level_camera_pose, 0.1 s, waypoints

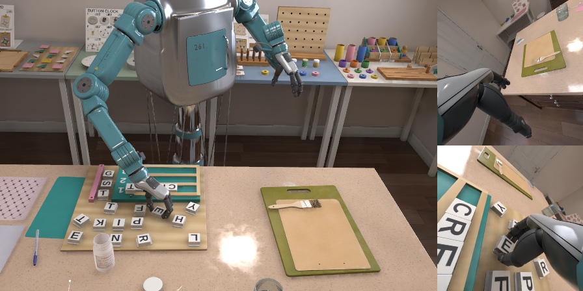R -153 935 1039, 0 100 0, 91 0 -41, 34, tips 15 22 124, 21 71 125, 4 72 125. L 291 670 1473, 0 100 0, -67 0 74, 96, tips 15 12 123, 21 -106 124, 4 -106 125. Base. Camera 960, 3 54 84, 100 -5 0
R462734510500600500591500459034t500500500i500500500m500500500 L573668618500600500433500574096t500500500i500500500m500500500 B500500500

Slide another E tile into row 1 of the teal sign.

R462731510500600500591500459017t502520495i500488497m501495498
